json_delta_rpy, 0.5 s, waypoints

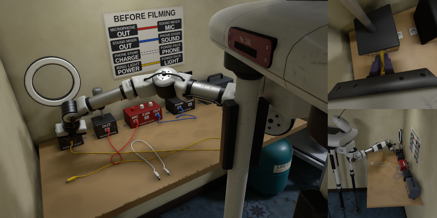R 561 713 49, 45 32 -83, 38 -91 -14, 11. Base. Camera -315 352 583, 90 -5 -44, -9 -99 -7

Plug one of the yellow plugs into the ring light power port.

{"arm": {"position": {"x": -1.0, "y": -0.5, "z": 0.0}, "rotation": {"roll": 0.0, "pitch": 0.0, "yaw": -0.4}, "grip": 0.24}, "base": {"forward": -0.1, "left": -0.1, "turn_left": 0.0}}
